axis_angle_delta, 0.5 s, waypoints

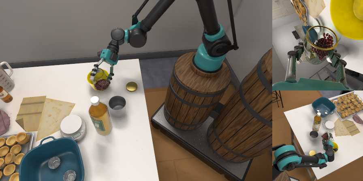R 553 558 151, -24 87 -43, -45 -49 -75, 76. Camera 47 892 864, 37 -46 -81, -78 -63 0

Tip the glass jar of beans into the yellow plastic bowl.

position: 1.2 -0.6 0.5; rotation: 0.48 0.88 0.00 13.3; gripper: 6.6
